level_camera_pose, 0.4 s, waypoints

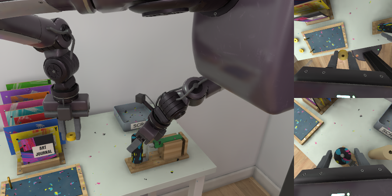R -22 560 711, -52 83 22, 40 0 92, 64. L -201 457 606, 0 100 0, 100 0 9, 27. Base. Camera 1458, 1 48 88, 100 -3 0
R495640428448583522540500592064 L450614402500600500600500509027 B500500500

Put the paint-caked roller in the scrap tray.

R495640428449583522540500592031 L450614402500600500600500509000
